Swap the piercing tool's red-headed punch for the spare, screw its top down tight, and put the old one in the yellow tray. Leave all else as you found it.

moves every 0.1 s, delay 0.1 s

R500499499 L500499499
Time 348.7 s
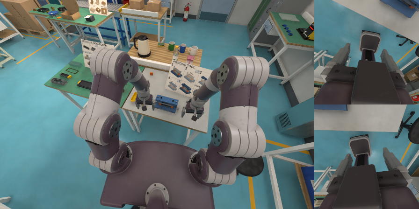C557 R555672331500600500600500491094e554552300 L481667344500600501600500491094e470552306

B504502497
B514506491
B527510482
B539515474
B547519468
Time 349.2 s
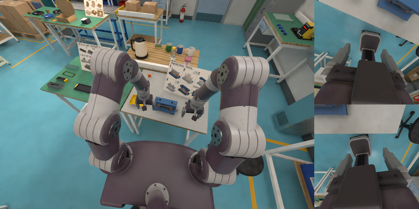C557 R555671332500600500600500491094e554552301 L481667345500600501600500491094e470552306

B553520465
B555520464
B552520465
B546518469
B537514475
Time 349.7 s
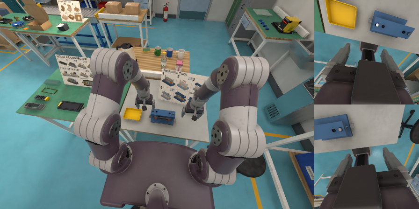C558 R556672330500600499600500491094e555552297 L481668343500600500600500491094e471552302

B525509483
B511504492
hold
hold
hold
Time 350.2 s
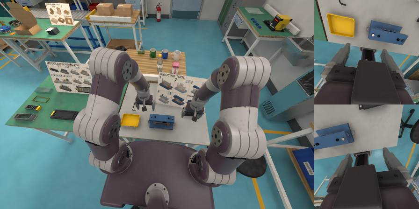C557 R555672330500600500600500491094e554552299 L481667343500600501600500491094e470552305

hold
hold
hold
hold
hold
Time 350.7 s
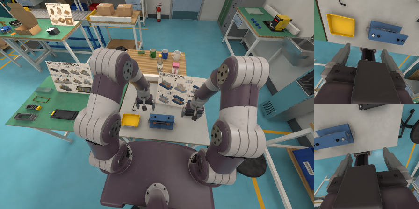C558 R555672331500600500600500491094e554552299 L481667343500600500600500491094e470552306

hold
R492503502500516500460 L492499500500504500500
R483506506500532500460 L482500501500508500500
R476508508500542500460 L470500500500513500500
R473509508500549500460 L461499499500518500500
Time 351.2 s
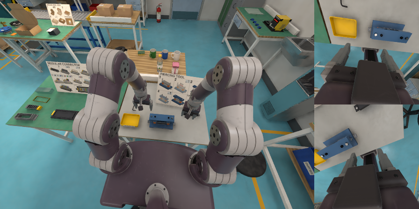C557 R550674333500600500592500460054e551554302 L475667344500600501598500482094e468552306

R472509508501552500465 L456499500500521500500
R472509508501552500500 L455499500500521500500
R472510508501552501500 L455499500500521501500
R473510508501552501500 L456499500500521501500
R473512509501551501500 L456499500500521501500
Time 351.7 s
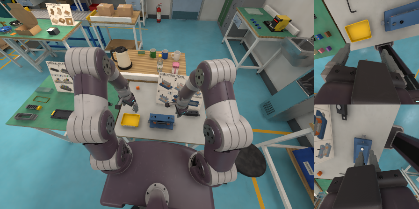C557 R535680337500600500517500401019e542559307 L452667344501600500584499446094e455551307

R473515509501550501500 L458499500500520501500
R477521507500543500500 L468499500500515501500
R482526505500534500500 L479499500500510501500
R490526502501521501500 L489499500500506501500
R497521500501509501500
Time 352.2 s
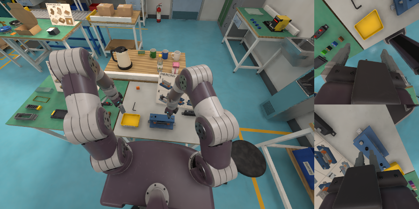C557 R523691341501600499441500419019e533570313 L434667344501600500565499424094e445552306

R500511499501503501500
R501503499
hold
hold
hold
hold
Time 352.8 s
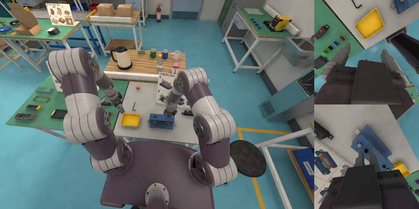C557 R522696342500600500437500422019e532574315 L434667344500600500564499423094e444552307

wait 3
R501499498 L502498498
hold
L501498498
R501499499
hold
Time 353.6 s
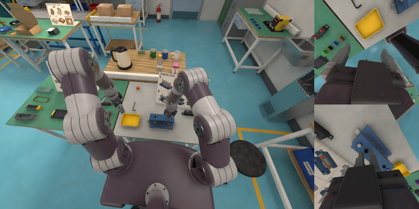C557 R523696341500600500437500422019e532574315 L434667344500600500564499423094e445552306

R501500499
R500505500
R500511500
R501514500
R501512499
R501506499
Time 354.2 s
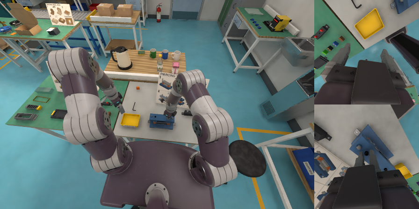C557 R523701342500600500437500422019e531578317 L434667344500600500564499423094e445552306

hold
R500499499
R500499499500500500481
hold
hold
R500500498
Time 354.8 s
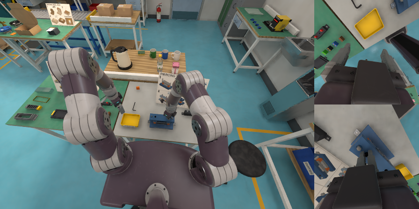C557 R522702342500600500437500422011e531580318 L434667344500600500564499423094e444552306

R500500498500497500500
R500500498500478500500
R500500498500459500500
R500500498500451500500
R500500498500449500500
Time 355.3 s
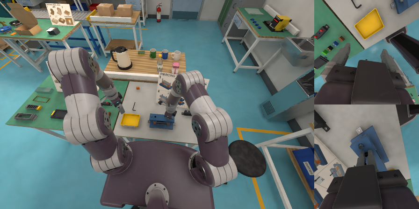C557 R522702342500600500465500406011e531579317 L434667344500600499564499423094e444552306

R500500498500448500500
R500500498500448500500
R500500498499449500500
R500500498499449500500
R500500498500448500500
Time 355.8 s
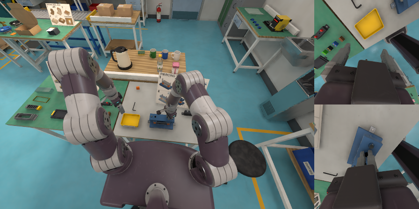C557 R522702342500600500558500419010e531579317 L434667344500600499564499423094e444552306

R500500498500448500500
R500500498500449500500
R500500498500449500500
R500500498500449499500
R500500498500449499500
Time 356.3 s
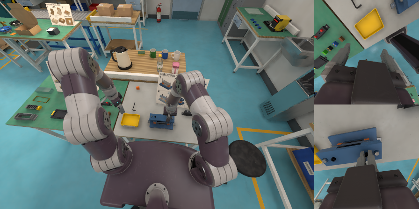C557 R522702342500600500600500503010e531579317 L434667344500600499564499423094e444552306

R500500498499449500500
R500500498499449500500
R500500498500448500500
R500500498500449500500
R500500498500449500500
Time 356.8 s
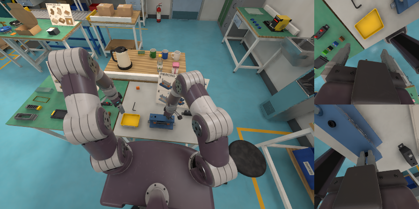C557 R522702342500600500553500585010e531579317 L434667344500600499564499423094e444552306

R500500498500449500500
R500500498500449500500
R500499498500449500500
R500499498500449500500
R500499498500449500500
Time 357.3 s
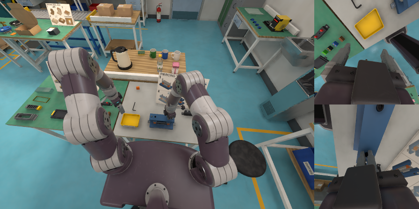C557 R522702342500600500459500591010e531579317 L434667344500600499564499423094e444552306

R500499498500449500500
R500499498500449500500e498499504 Le500501500
R500499498500450500500
R500499498500453500500
R500499498500471500500
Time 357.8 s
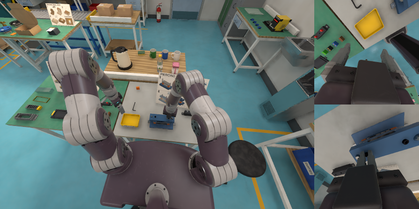C557 R522702342500600500401500517010e530579318 L434667344500600499564499423094e444553306

R500500498500490500500
hold
hold
R500499499
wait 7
R500499499500500500510
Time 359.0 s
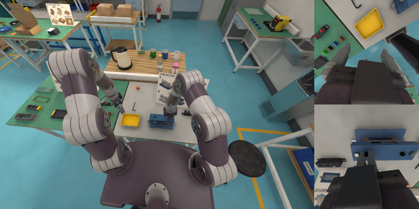C557 R522702342500600500400500491010e530579318 L434667344500600500564499423094e444553306

R500499499500500500508
hold
R501498499500505500500
R501495499500513500500
R501495498500526500500
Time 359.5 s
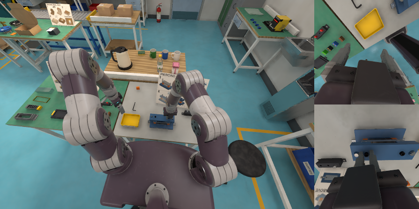C557 R522702342500600500400500494018e531579318 L434667344500600499564499423094e445553306

R501497498500541500500
R501499499500550500500
R501499500501552500500
R501499499501552500500
R500499499500551500500
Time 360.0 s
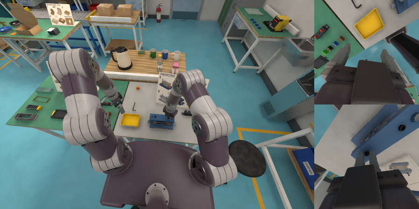C557 R523700342500600500424500565018e531578317 L434667344500600499564499423094e445553306

R500499499500551500500
R501499499500552500500
R501500498500552500500
R501500498500552500500
R501499499500551501500
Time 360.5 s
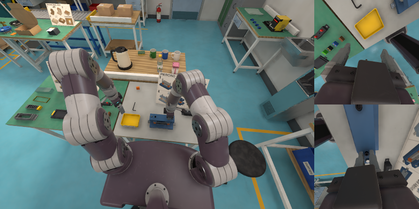C557 R523700342501600500514500599018e531578317 L434667344500600499564499423094e445553306

R501499499500551501500
R501499499500552500500
R500499499500552500500
R500499499500551500500
R501499499500552500500
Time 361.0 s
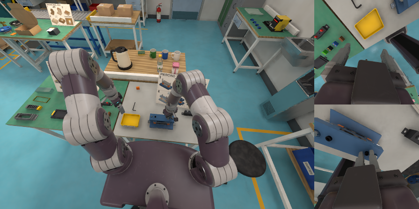C557 R522700342500600500591500542018e531578317 L434667344500600499564499423094e445553306

R501499499501552500500
R501500499501551500500
R500500499500551501500
R500499499500552501500
R501499499500552500500
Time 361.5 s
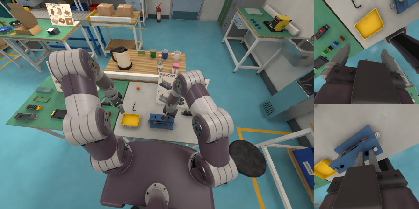C557 R522701342500600500585500447018e531579317 L434667344500600500564499423094e445553306

R501499499500552500500
R501499499500551500500
R501499499501551500500
R500499499501552500500
R500499499500552500500
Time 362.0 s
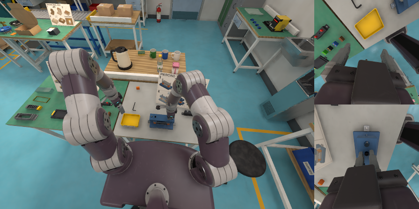C557 R523700342500600500502500400018e531579317 L434667344500600499564499423094e445553306

R501501499500543500500
R501505499501529500500
R501504499501516500500
hold
R500500499
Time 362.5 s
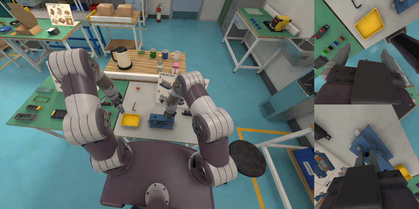C557 R523702342500600500438500422018e531580317 L434667344500600499564499423094e445553306

R500500499500500500481
hold
hold
hold
hold
R501499498500486500500
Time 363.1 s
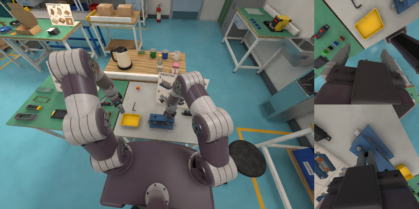C557 R522702342500600500437500422012e531580317 L434667344500600499564499423094e444553306

R501499498500465500500
R501499498500453500500
R501499498500450500500
R501499498499449500500
R501499499499449500500
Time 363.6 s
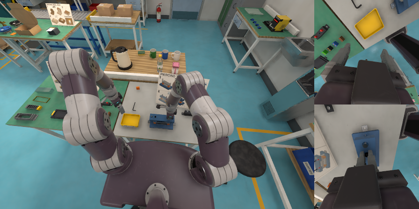C557 R523702342500600500506500400012e531580317 L434667344500600499564499423094e445553306

R501499499500450500500
R501499499500450500500
R501499499500449500500
R501499499500449500500e499499504 Le500501500
R501499499500449499500
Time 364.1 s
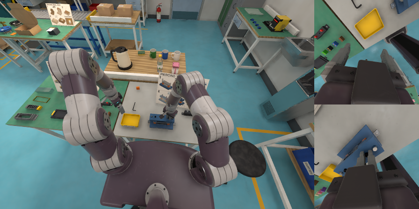C557 R523702342500600500586500450012e531580317 L434667344500600499564499423094e445553306

R501499499500450499500
R500499499500450500500
R500499499500449500500
R500499499500449500500
R500499499500449500500
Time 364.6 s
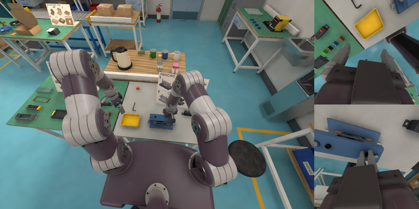C557 R522702342500600500590500544012e530580318 L434668344500600499564499423094e444553306

R500499499500449500500
R500499499500450500500
R500499499500450499500
R500499499500449499500
R500499499500449500500
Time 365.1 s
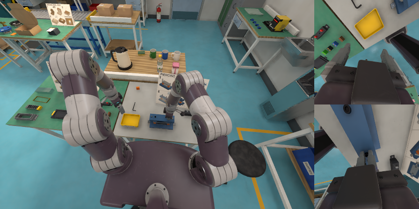C557 R523702342501600500514500599012e530580318 L434668344500600499564499423094e445553306

R500499499500450501500
R500499498500450500500
R500499498500449500500
R500499498500449500500
R500499498500449500500
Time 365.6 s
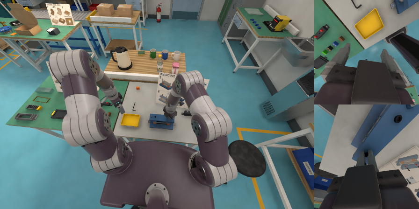C557 R522702342500600500426500567012e530580318 L434668344500600499564499423094e445553306

R500499498500449500500
R500499498500449500500
R500499498500463500500
R500499498500484500500
hold
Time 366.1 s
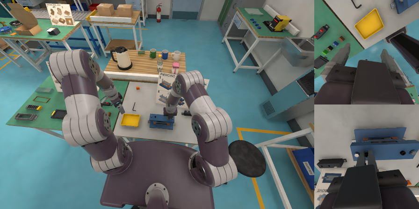C557 R522702342500600501400500492012e530580318 L434668344500600499564499423094e444553306

hold
R500499498499500500510
R500499498499500500507
hold
R501499500
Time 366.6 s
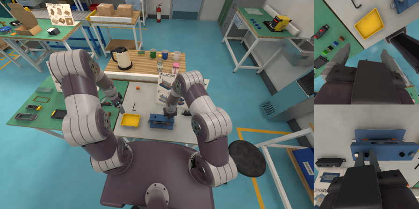C557 R522702341500600500400500490019e531580318 L434668344500600500564499423094e445553306

R501498500500502500500
R501496499500509500500
R501495499501520500500
R501497499501535500500
R501498498500546500500
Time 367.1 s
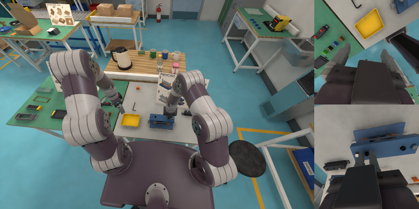C557 R522701342500600500401500513019e531579317 L434668344500600499564499423094e445553306

R501499499500550500500
R501500499500551500500
R501500499500552500500
R500499499500552500500
R500499499500552500500
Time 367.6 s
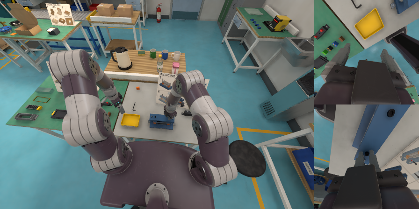C557 R523701342500600500455500589019e531579317 L434668344500600499564499423094e445553306

R501499499500552500500
R501499499501551500500
R501499499501551500500
R501499499500552501500
R500499499500552501500
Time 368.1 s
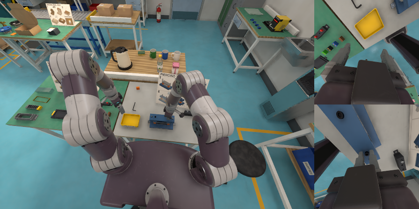C557 R523701342500600500551500586019e531579317 L434668344500600500564499423094e445553306

R500499499500552500500
R501499499500552500500
R501499499500551500500
R501499499500551500500
R500500499500552500500
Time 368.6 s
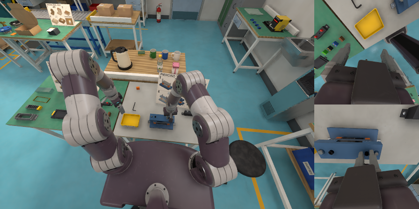C557 R523701342501600500600499504019e531579317 L434668344500600500564499423094e445553306

R500500499501552500500
R501499499501551500500
R501499499500551501500e500498503 Le500500500
R501499499500552501500
R501499499501552500500
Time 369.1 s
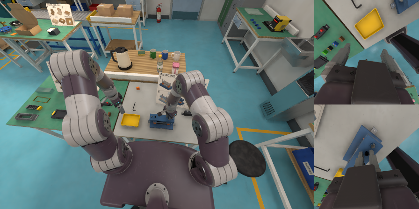C557 R523701342500600500558500418019e531579317 L434668344500600500564500423094e445554306

R500500499501552500500
R500499499500551500500
R501499499500551500500
R501500499501549500500
R501502498501536500500
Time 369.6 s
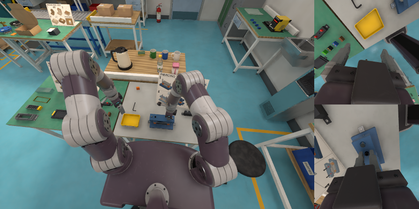C557 R523701342500600500463500407019e531579317 L434668344500600500564499423094e445554306

R501504498500522500500
R501503499500511500500
hold
hold
R500499499500499501481
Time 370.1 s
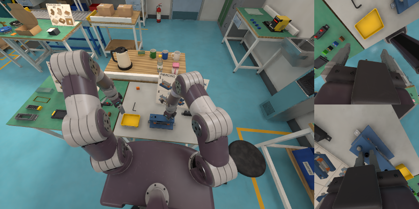C557 R523703342501600500437500422019e531580318 L434668344500600500564499423094e445554306

hold
R500499499500500500500
hold
hold
R500499499500486500500
